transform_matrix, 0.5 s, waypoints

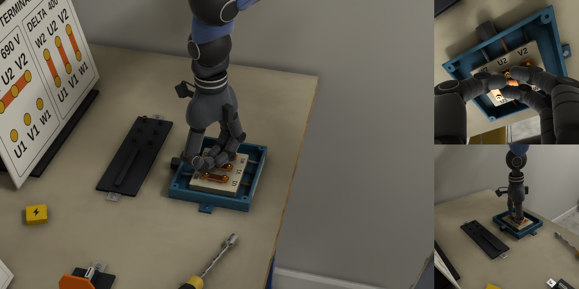R 679 -171 833, -4 -1 -100, -7 -100 1, 0, tips 0 -11 160, 15 13 161, -15 2 156. Base. Camera -25 680 1718, 50 -62 -60, -77 -64 2
matrix: 0.997 -0.069 -0.043 0.679 -0.069 -0.998 -0.005 -0.171 -0.043 0.008 -0.999 0.833; gripper: 0.000; thumb: 0.000 -0.011 0.160; index: 0.015 0.013 0.161; middle: -0.015 0.002 0.156
base: 0.000 0.000 0.000

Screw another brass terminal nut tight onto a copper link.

matrix: 0.486 -0.874 -0.028 0.682 -0.873 -0.486 0.034 -0.166 -0.044 0.008 -0.999 0.831; thumb: 0.000 0.004 0.149; index: 0.015 -0.005 0.152; middle: -0.015 -0.002 0.153
base: 0.000 0.000 -0.001
